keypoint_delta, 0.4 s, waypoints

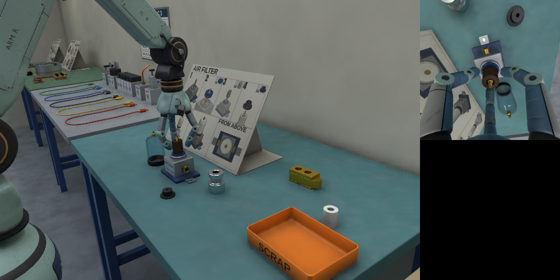R -112 336 895, 0 100 0, -98 0 21, 44, tips 0 -30 146, 26 15 146, -26 15 146. Base. Camera 439, -2 35 94, 100 6 0

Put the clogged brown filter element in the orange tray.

R500500499491499503508499499t500504500i496498500m504498500 B500500500
